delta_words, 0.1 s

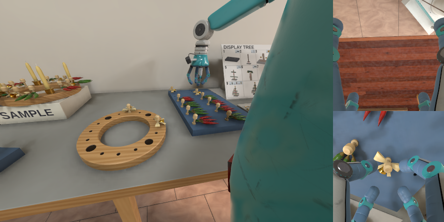R 156 141 568, 0 100 0, 6 0 100, 40, tips 0 -27 123, 27 0 124, 0 27 123, -26 0 123. L -390 -103 -230, 0 100 0, 60 0 80, 126, tips 0 73 123, 73 0 123, 0 -73 123, -73 0 123. Base. Head -53 29. Camera 236, 0 48 88, 100 0 0

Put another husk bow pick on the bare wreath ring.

R right 3 down 7 away 2 cw 1 open 1t500500500i500500500m500501500r499500500 L right 0 B500500500
